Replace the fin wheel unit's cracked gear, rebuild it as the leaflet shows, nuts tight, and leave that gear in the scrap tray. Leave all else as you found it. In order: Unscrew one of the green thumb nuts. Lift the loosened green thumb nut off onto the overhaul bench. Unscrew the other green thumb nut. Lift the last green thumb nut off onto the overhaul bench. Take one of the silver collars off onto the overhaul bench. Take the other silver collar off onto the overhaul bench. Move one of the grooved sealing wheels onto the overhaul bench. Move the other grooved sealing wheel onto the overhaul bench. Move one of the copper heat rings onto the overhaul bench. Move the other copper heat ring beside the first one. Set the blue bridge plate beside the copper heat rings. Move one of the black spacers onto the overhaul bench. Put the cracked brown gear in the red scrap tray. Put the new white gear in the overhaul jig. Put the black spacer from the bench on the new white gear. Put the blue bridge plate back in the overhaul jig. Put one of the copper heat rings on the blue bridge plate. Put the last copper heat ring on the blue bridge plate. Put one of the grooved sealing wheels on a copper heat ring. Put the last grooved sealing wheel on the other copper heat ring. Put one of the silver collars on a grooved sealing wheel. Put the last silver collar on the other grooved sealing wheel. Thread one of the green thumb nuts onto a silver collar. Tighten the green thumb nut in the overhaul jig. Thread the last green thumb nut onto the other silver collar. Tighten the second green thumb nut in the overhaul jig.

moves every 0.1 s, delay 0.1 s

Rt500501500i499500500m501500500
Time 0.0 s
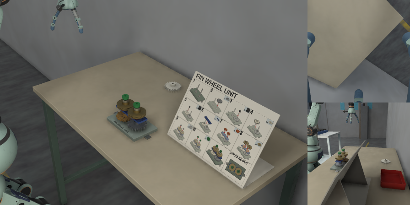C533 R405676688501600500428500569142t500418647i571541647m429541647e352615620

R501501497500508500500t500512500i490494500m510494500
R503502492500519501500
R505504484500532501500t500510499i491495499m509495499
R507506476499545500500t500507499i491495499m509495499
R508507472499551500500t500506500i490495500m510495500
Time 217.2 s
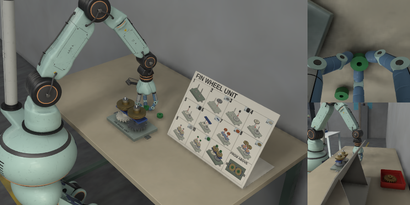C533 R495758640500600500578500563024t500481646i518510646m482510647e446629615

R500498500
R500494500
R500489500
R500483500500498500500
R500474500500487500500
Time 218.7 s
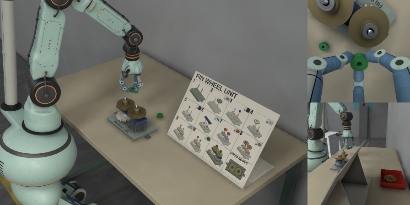C533 R479724624500600501425500566024t500481646i518510646m482510647e416611598

R484497483500446500500
R489500488500454501500
R494502493500466501500
R497502496499481500500
hold
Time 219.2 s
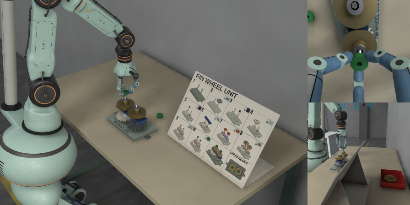C533 R473723617500600500400500491024t500481646i518510646m482510647e408609594

R500500500500499500500
hold
hold
R500503501
R500506501
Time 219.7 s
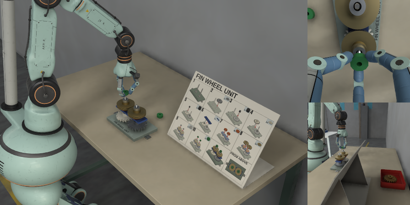C533 R473723617500600500401500488024t500481646i518510646m482510647e408609594

R500508500
R500508500
R500507500
R500505500
hold
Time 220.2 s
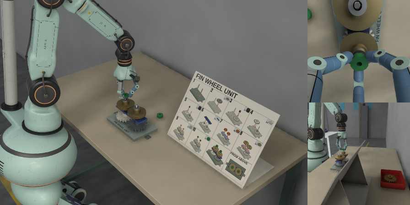C533 R473727617500600500401500488024t500481646i518510646m483510647e410609595

R500501500
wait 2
R500501500500510500500
R500501500500522500500
R500501500500538500500
R500501500500551500500
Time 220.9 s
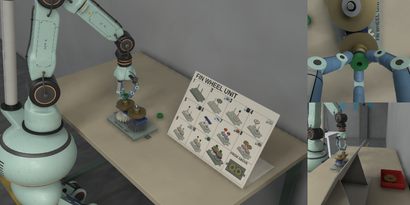C533 R473727617500600500400500503024t500481646i518510646m483510647e410609595

R500501500500558500500
R500501500499559500500i486494493
R500501500499560501500
R500501501500560500500
R500501501500559500500
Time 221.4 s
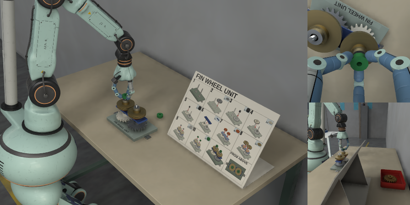C533 R473727617500600500451500587024t500481646i518510646m483510647e411609595

R500500501500559500500
R500501501500559500500
R500501501500560500500
R500500501500560500500
R500500501500559500500
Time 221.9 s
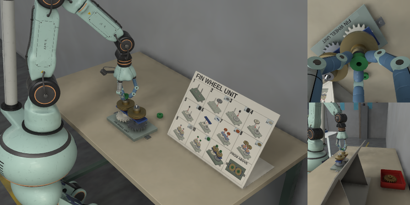C533 R473727616500600500556500583024t500481647i518510646m483510647e410609595

R500501501500559500500
R501501501500559500500
R501500501500560500500
R501500501500560500500
R501500501500559500500
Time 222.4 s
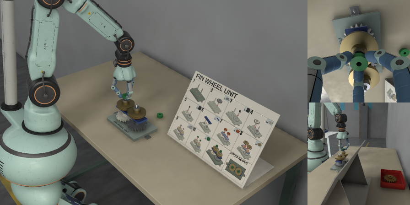C533 R472728617500600500599500488024t500481646i518510646m483510647e410609595

R501500501500559500500
R501500500499559500500
R501500500499559500500
R501500500500559500500
R500500500500559499500
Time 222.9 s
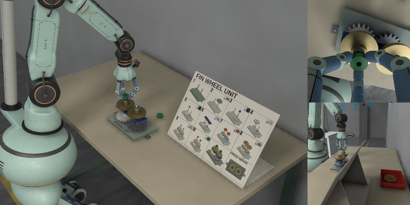C533 R473728617500600500535500406024t500481646i518510646m483510647e411609596

R500500500499559500500
R500500500499558500500
R500500500499559500500
R500500500500555500500
R500500500500534500500
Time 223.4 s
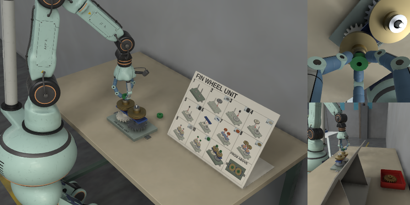C533 R473728617500600500432500427024t500481646i518510646m483510647e410609595

hold
hold
hold
R500500500500499500500t500506498i493497498m507495497
R500500500500496500500t500501500i499500500m501500500
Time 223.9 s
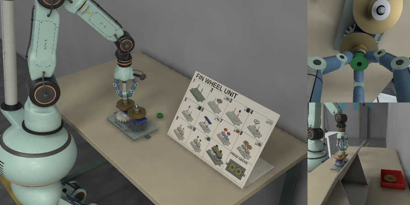C533 R473728617500600500414500450024t500481646i518510646m483510647e410609595

R500500500500485500500t500498500i502501500m498501500
R500500500500471500500t500496500i503502500m497502500
R500501500500457500500t500493499i506503499m494504499
R500500500500448500500t500493500i506503500
R500500500501444500500t500496500i503501500m497502500
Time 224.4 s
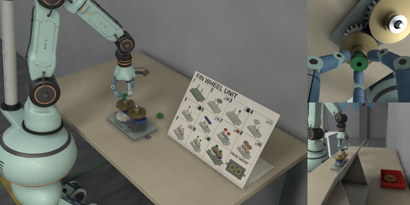C533 R473728617500600500449500414035t500475646i522513646m478512647e411609595

R500500500501442500500
R500500499500443500500i499500500
R500500500500443500500
R500500500501442500500
R500500500501442500500
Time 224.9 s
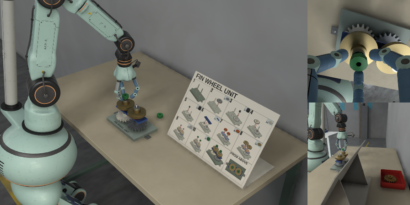C533 R473728617500600500551500414039t500472647i524514646m476514647e410609595

R500500500500443500500
R500500500500443500500
R500500500500442500500
R500500500500442500500
R500500500500443501500
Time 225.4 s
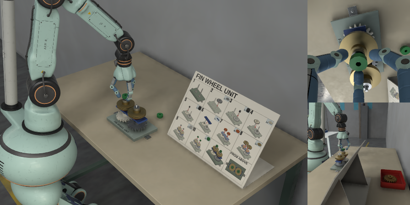C533 R473728617500600500600500505039t500472647i524514646m476514647e410609595

R500499500501442501500
R500499500501442500500
R500500500500443500500
R500500500500442500500
R500500500501442500500
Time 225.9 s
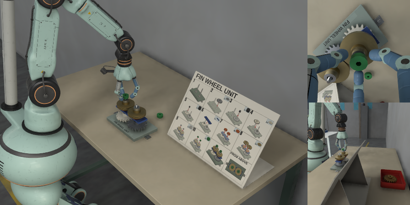C533 R473727617500600500543500590039t500472647i524514646m476514647e410609595

R500500500501443500500
R500500500500442500500
R500500500500442500500
R500500500500442500500
R500500500501442500500
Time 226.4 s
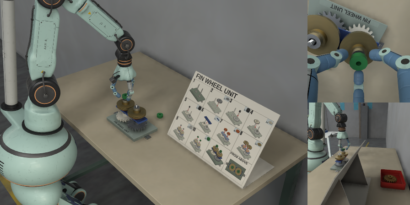C533 R473727617500600500441500581039t500472647i524514646m476514647e410609595

R500500500501442500500
R500500500500443500500
R500500500500446500500
R500500500501467500500
hold
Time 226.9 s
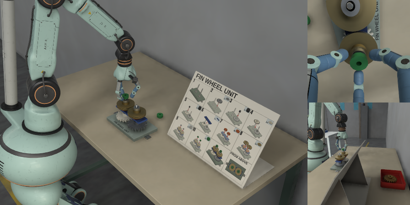C533 R473727617500600500401500490039t500472647i524514646m476514647e410609595

R500500500500498500500
hold
Rt500505500i497498500m505497500
hold
R500500500500500499500t500505500i497498500m505497500
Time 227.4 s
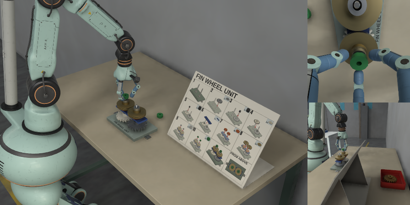C533 R473727617500600500401500488033t500476647i522513646m479512647e410609595

Rt500505500i496498500m505497500
Rt500505500i496498500m505497500
Rt500505500i496498500m503499499
Rt500502500i499499500m503498499
Rt500505497i494496497m508495496
R500500500500502500500t500509495i489493494m513492493
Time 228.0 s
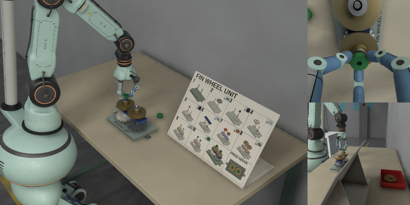C533 R473727617500600500401500488026t500480647i519511647m482510647e410609595

R500500500500510500500t500512495i487492493m516491492
R500500500500521500500t500511495
R500500499500537500500t500507497i491496496m510493495
R500500499500551500500
R499499500499557500500t500508497i490496496
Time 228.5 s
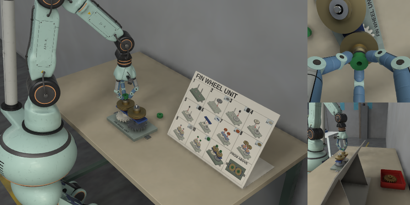C533 R473727617500600500405500530024t500480646i518510646m484510647e410609595

R499500500499559500500t500509496i489495495m512492494
R500500500500559500500t500511495i487494494m513491493
R499499500500558500500m514491493
R499500500500559500500
R499500500500559500500
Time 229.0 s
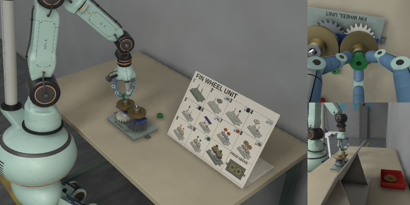C533 R473727617501600500482500598024t500480647i518510646m483509647e410609595

R499499500500558500500
R499500500500558500500
R500500500500560500500
R500499501500560500500
R500499501500559500500
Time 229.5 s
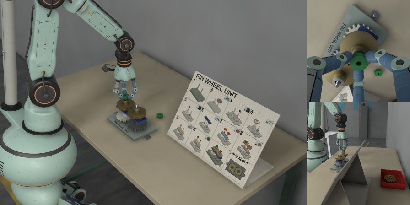C533 R473728616500600500580500560024t500480646i518510646m483509647e410609595

R500500501500558500500
R500500501500558500500
R500499501500558500500
R500499501500559500500
R500500501500559500500
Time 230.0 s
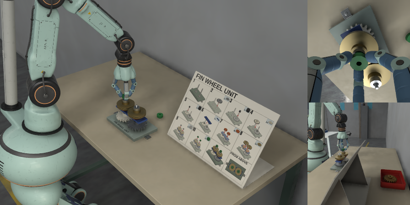C533 R472728617500600500590500457024t500480646i518510646m483510647e410609595

R500500500500559500500
R500499500500559499500
R501499500499558499500
R501500500499558500500
R500500500500559500500
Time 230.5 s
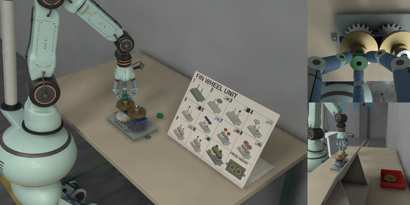C533 R472728617500600499503499400024t500480646i518510646m483509647e410609595

R500499500500559500500
R500499500500559500500
R500500500499554500500
R500500500499535500500
R500499500500513500500
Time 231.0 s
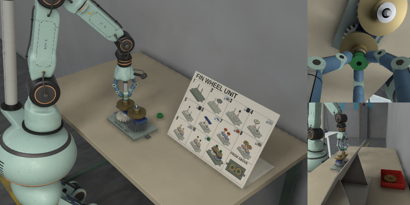C533 R473728617500600500416500446024t500480646i518510646m483509647e410609595

Rt500509496i489495495m512491493
Rt500508497i491496496m510493495
hold
Rt500508497
hold
R500499499
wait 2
R500499500500499500500t500504498i496498498m505496497
R500499500500495500500t500501500i499500500m501500500
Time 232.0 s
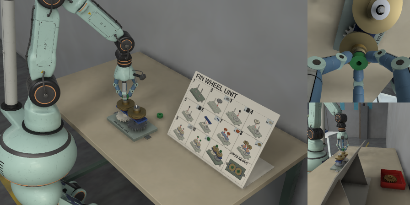C533 R472728617500600500413500450024t500480647i518510646m483509647e410609595

R500499499500484500500t500498500i502501500m498501500
R500499500500472500500t500496500i504502500m497502500
R500499500500458500500t500493499i506503500m493505499
R500500500500448500500
R500500500501444500500t500497500i502501500m497503499
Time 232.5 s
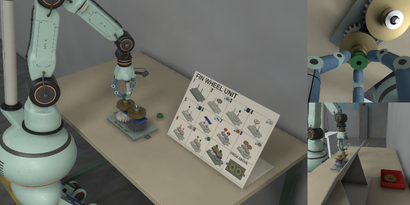C533 R473727617500600500441500419033t500475647i522513646m479511647e410609595

R500500500501442500500
R500500500500442500500m501500500
R500500500500442500500
R500500500501442500500
R500500500501443500500
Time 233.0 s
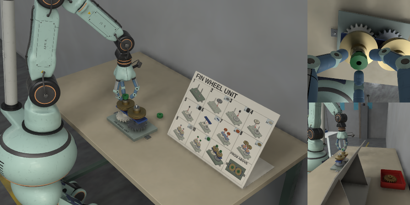C533 R473727617500600500542499409039t500472647i524514646m476514646e410609595

R500500500500443500500
R500500500500443500500
R500500500500443500500
R500500500500442500500
R500500500500442501500
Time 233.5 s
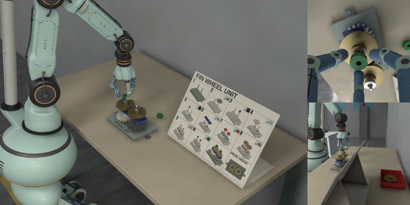C533 R473727617501600500600499493039t500472647i524514646m476514646e410609595

R500500500500442501500
R500500500500442500500
R500500500501443500500
R500500500501443500500
R500500500500442500500
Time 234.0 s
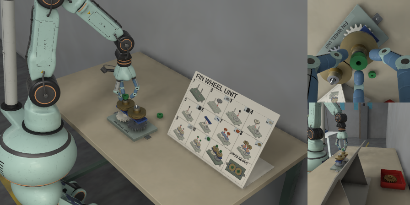C533 R472727617500600500553500585039t500472647i524514646m476514646e410609595

R500500500500443500500
R500500500500443500500
R500500500500443500500
R500500500500442500500
R500500500500443500500
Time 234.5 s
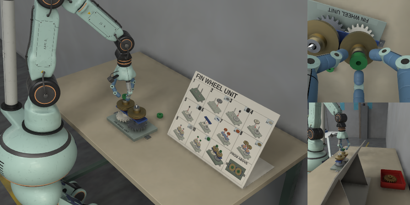C533 R472727617500600500450500586039t500472647i524514646m476514646e410609595

R500500500500442500500
R500500500501442500500
R500500500501446500500
R500500500500467500500
R500500500500488500500
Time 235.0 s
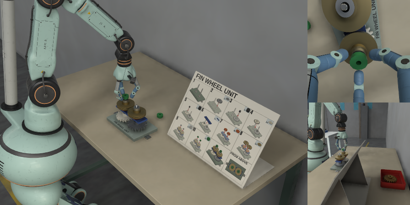C533 R473727617500600500400500499039t500472647i524514646m476514646e410609595

hold
R500500500500500500500
Rt500505500i496498500m504497500
hold
Rt500505500i496498500m504497500
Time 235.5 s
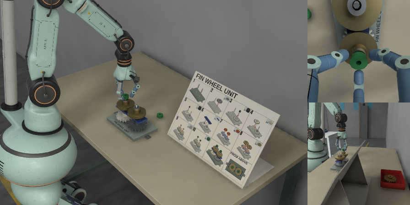C533 R472727617500600500401500488035t500475647i522513646m478513647e410609595

Rt500505500i496498500m504498500
Rt500505500i496498500m504498500
Rt500501500i496498500m504498500
Rt500502499i498498499m502499499
Rt500507497i493495496m507496496
R500501500500502500500t500511495i488493494m512493494
R500500500500510500500t500512495i487492493m514492493
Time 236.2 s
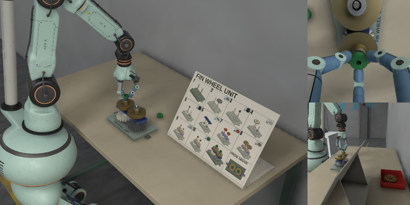C533 R473727617500600500401500488026t500479647i518511646m482510647e410609595

R500500500500521500500
R500500500500537500500m512492494
R500500499499551500500
R500500499499557500500i487494494
R500500500500558500500
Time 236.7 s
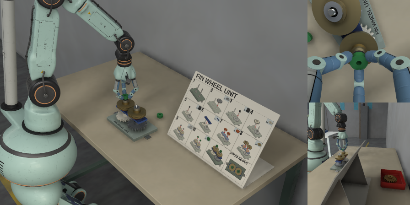C533 R473727617500600500408500540024t500480646i518510646m483510646e410609595

R500500500500559500500
R500500500500559500500
R499500500500559500500
R499500500499559500500
R500500500499558500500
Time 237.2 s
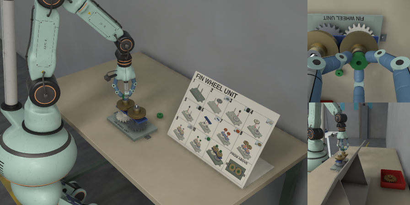C533 R473727617500600500494500600024t500480646i518510646m483510646e410609595

R500500500500559500500
R500500500500559500500
R500500500500559500500
R500500500500559500500
R500500500500559500500m511491494
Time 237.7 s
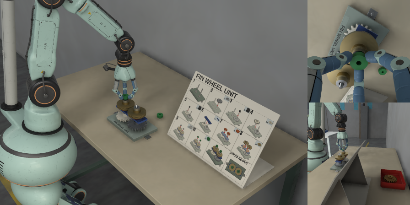C533 R473728617500600500586500551024t500480646i518510646m483510646e410609595

R500500500500558500500
R500500500500559500500
R500500500499558500500
R500500500499559500500
R500500500500559500500
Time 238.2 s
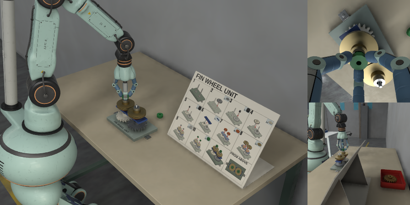C533 R473728616500600500585500448024t500480646i518510646m483510646e410609595

R500500500500559499500
R500501500499559499500
R500501500499559500500
R500500500500558500500
R501500500500559500500
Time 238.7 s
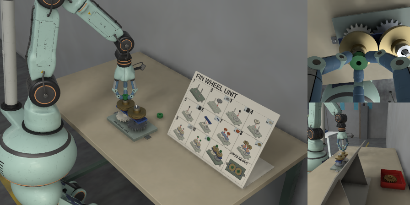C533 R472728617500600499492499400024t500480646i518510646m483510646e410609595

R500501500500559500500
R500501500500555500500
R500500500499535500500
R500500500499513500500
Rt500509496i489495495m510492495
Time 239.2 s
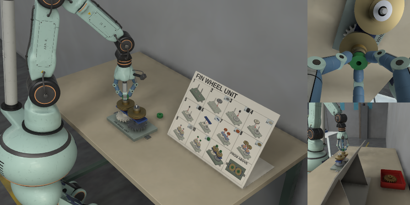C533 R473728617500600500414500449024t500480646i517510646m483509646e410609595

Rt500508497i491496496m508493496
hold
hold
R500501500
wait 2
R500501500500498500500t500506497i493496497m507495496
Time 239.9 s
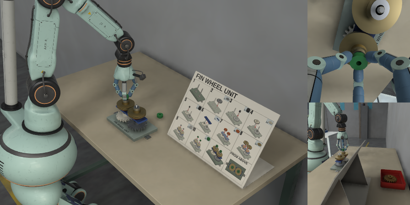C533 R473728617500600500413500450024t500480647i517511646m483509646e410609595

R500501500500495500500t500502499i498499499m502498499
R500501500500485500500t500499500i501500500m499501500
R500501500500472500500t500497500i503501500m497502500
R500501500500457500500t500495500i505502500m496503500
R500501500501448500500t500494500i506503500m495504500
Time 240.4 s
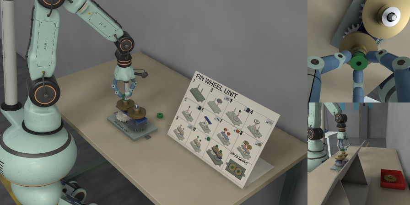C533 R473728617500600499433500426029t500477647i519512646m480510646e410609595

R500500500501443500500i504502500
R500500500500442500500t500498500m498502500
R500500500500443500500
R500500500500442501500
R500500500500442501500
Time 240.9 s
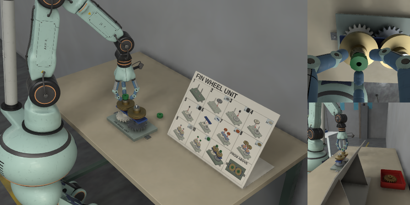C533 R473728617500600500532500405039t500472647i524514646m476514646e410609595

R500500500501443500500
R500500500501442500500
R500500499500442500500
R500500500500442500500
R500500500500442500500
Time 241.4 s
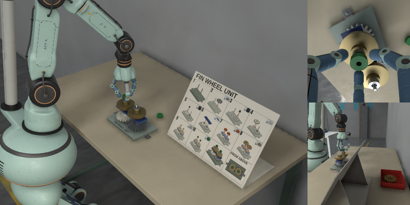C533 R473728616500600500599500483039t500472647i524514646m476514646e411609595

R500500500500443500500
R500500500500442501500
R500500500500442501500
R501500500501443500500
R500500500501443500500
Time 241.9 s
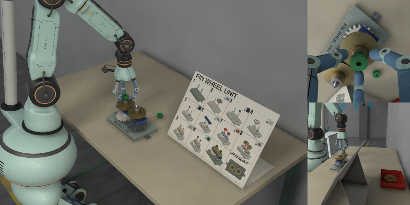C533 R473728617500600500553500585039t500472647i524514646m476514646e411609596

R500500500500443500500
R500500500500442500500
R500500500500442500500
R500500500500443500500
R500500500500443500500
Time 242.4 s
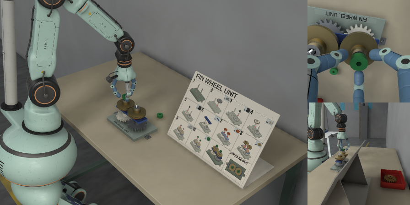C533 R473728617500600500459500591039t500472647i524514646m476514646e411609596

R500500500500443500500
R500500500501442500500
R500500500501443500500
R500500500500446500500
R500500500500465500500
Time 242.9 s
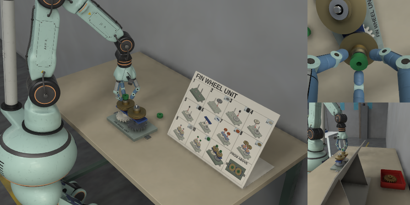C533 R473728617500600500400500509039t500472647i524514646m476514646e411609595

hold
hold
hold
R500500500500500500500t500505500i497498500m504498500
hold
Rt500505500i497498500m504498500
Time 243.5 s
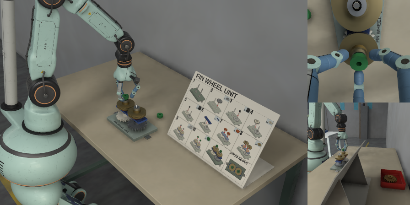C533 R473728617500600500401500488036t500475647i523513646m478513646e411609595

Rt500505500i497498500m504497500
Rt500505500i497498500m504497500
Rt500505500i497498500m504497500
Rt500500499i496498501m499500500
R500500500500502500500t500503498i498499499m503498498
R500500500500510500500t500508497i493496497m509495496
